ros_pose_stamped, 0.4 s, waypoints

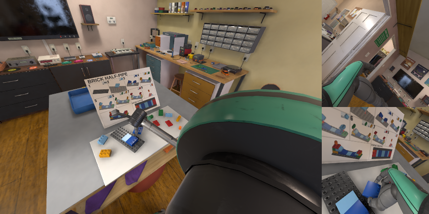R 437 -340 50, 14 8 -99, 49 -87 0, 27, tips 15 18 124, 16 75 125, 7 44 63, -10 41 57, -22 41 51. L 281 449 425, 84 -54 -2, -53 -82 -22, 96, tips 15 12 123, 21 -106 124, 4 -106 125, -13 -107 122, -28 -104 102. Base. Head -51 36. Camera 77 -68 554, 48 -63 -62, -78 -63 4
right_pose: {position: {x: 0.4367, y: -0.3397, z: 0.0499}, orientation: {x: -0.963, y: -0.255, z: -0.080, w: 0.022}}
right_gripper: {position: 0.0265}
right_thumb: {thumb_x: 0.0148, thumb_y: 0.0181, thumb_z: 0.1244}
right_index: {index_x: 0.0156, index_y: 0.0748, index_z: 0.1254}
right_middle: {middle_x: 0.0066, middle_y: 0.0444, middle_z: 0.0631}
right_ring: {ring_x: -0.0099, ring_y: 0.0413, ring_z: 0.0568}
right_little: {little_x: -0.0215, little_y: 0.0414, little_z: 0.0513}
left_pose: {position: {x: 0.2811, y: 0.4489, z: 0.4255}, orientation: {x: 0.658, y: -0.277, z: 0.690, w: 0.121}}
left_gripper: {position: 0.0960}
left_thumb: {thumb_x: 0.0151, thumb_y: 0.0120, thumb_z: 0.1231}
left_index: {index_x: 0.0211, index_y: -0.1056, index_z: 0.1242}
left_middle: {middle_x: 0.0040, middle_y: -0.1062, middle_z: 0.1253}
left_ring: {ring_x: -0.0126, ring_y: -0.1069, ring_z: 0.1215}
left_little: {little_x: -0.0281, little_y: -0.1044, little_z: 0.1022}
base: {forward: 0.0000, left: 0.0000, turn_left: 0.000}
head: {pan: -0.891, tilt: 0.635}

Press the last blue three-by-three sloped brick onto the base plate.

right_pose: {position: {x: 0.4432, y: -0.3314, z: 0.0521}, orientation: {x: -0.914, y: -0.396, z: -0.077, w: 0.037}}
right_gripper: {position: 0.0114}
right_thumb: {thumb_x: 0.0161, thumb_y: 0.0388, thumb_z: 0.1203}
right_index: {index_x: 0.0177, index_y: 0.0539, index_z: 0.1204}
right_middle: {middle_x: 0.0066, middle_y: 0.0452, middle_z: 0.0622}
right_ring: {ring_x: -0.0099, ring_y: 0.0418, ring_z: 0.0564}
right_little: {little_x: -0.0212, little_y: 0.0414, little_z: 0.0511}
left_pose: {position: {x: 0.2811, y: 0.4488, z: 0.4255}, orientation: {x: 0.658, y: -0.277, z: 0.689, w: 0.121}}
base: {forward: -0.0001, left: 0.0000, turn_left: 0.000}
